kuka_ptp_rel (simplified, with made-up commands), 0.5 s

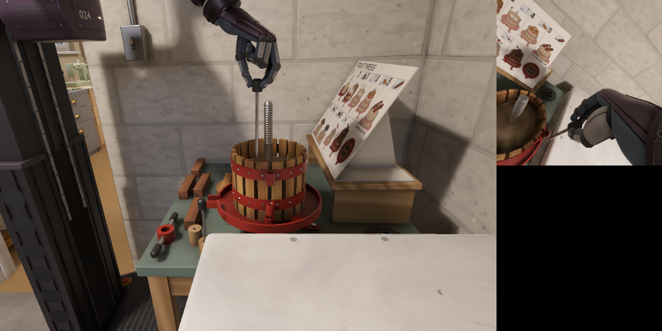R joints 97 58 -111 115 49 -64 81, 517 -223 374, 0 0 -100, 98 -19 0, 10, tips 13 27 104, 21 48 105, 5 51 105, -8 36 47, -18 35 43. Torso joints 841. Base. Camera 523 -737 423, -5 92 -38, 100 4 -3

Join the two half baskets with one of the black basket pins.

PTP_REL {A1 -4.31, A2 -3.30, A3 0.38, A4 -6.21, A5 -2.58, A6 1.33, A7 3.12}
GRIP(0.0)
